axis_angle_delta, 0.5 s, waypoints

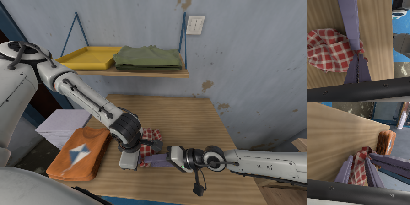R 314 105 888, -12 81 -57, -14 56 82, 36. L 296 156 908, 8 2 -100, -96 -26 -9, 3. Base. Head 20 40. Camera 150 29 1383, 72 26 -64, 34 -94 0

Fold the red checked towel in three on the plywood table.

right position: 0.0 0.1 0.0; rotation: -0.02 -0.77 0.64 0.6; gripper: 3.5
left position: 0.1 0.1 0.0; rotation: -0.59 0.81 0.00 0.1; gripper: 0.0
base: 0.0 0.0 0.0
head: 0.1 -0.2
